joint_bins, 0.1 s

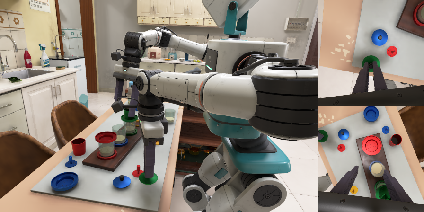R joints 106 4 -98 83 -78 75 25, 464 86 172, 12 16 -98, 80 -60 0, 74. L joints 101 75 -107 128 -92 84 -112, 343 310 78, 0 0 -100, 26 -97 0, 12. Torso joints 282. Base. Camera 300 789 439, 4 -95 -32, -100 -6 4

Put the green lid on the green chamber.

131 139 128 142 131 131 137 147 129 112 133 124 134 130 139 18 128 128 128 128
